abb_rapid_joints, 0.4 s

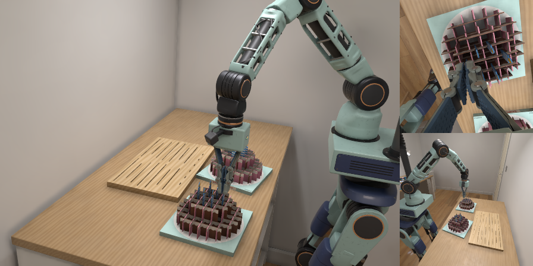R joints -18 40 38 101 -31 50 -15, 378 361 142, 0 0 -100, 100 -9 0, 1. Torso joints 432. Base. Camera 212 1281 669, 24 -90 -37, -96 -28 6
MoveAbsJ [-18.3,39.9,37.5,101.0,-30.9,50.0,-15.1], vmax, fine, tool0;
g_MoveTo 1.4;
Set_torso [432.2];
Set_base [0.0,0.0,0.0];

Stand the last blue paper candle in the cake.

MoveAbsJ [-18.5,40.2,37.3,101.0,-31.1,49.6,-14.9], vmax, fine, tool0;
g_MoveTo 0.0;
Set_base [0.0,0.1,0.0];
